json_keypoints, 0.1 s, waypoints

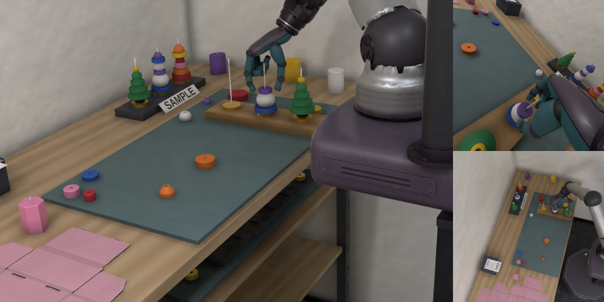R 486 -294 940, -9 15 -98, 87 49 0, 27, tips 15 18 124, 15 75 126, 7 43 74, -10 42 63, -21 39 59. Base. Camera -330 1080 1504, 51 -75 -41, -84 -54 -7
{"arm": {"points": [496.1, -311.9, 1057.9, 465.6, -305.0, 939.8, 506.2, -282.2, 939.8], "thumb": [15.3, 17.8, 124.4], "index": [15.5, 75.3, 125.8], "middle": [6.6, 43.4, 73.7], "ring": [-9.6, 41.5, 63.1], "little": [-21.0, 38.9, 59.1]}, "base": [0.0, 0.0, 0.000]}

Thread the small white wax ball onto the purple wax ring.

{"arm": {"points": [496.1, -311.8, 1058.0, 465.4, -305.1, 939.8, 506.3, -282.1, 939.8], "thumb": [15.4, 17.9, 124.5], "index": [15.5, 75.2, 125.8], "middle": [6.6, 43.4, 73.9], "ring": [-9.9, 40.4, 66.0], "little": [-20.9, 39.0, 59.6]}, "base": [0.3, 0.1, 0.001]}
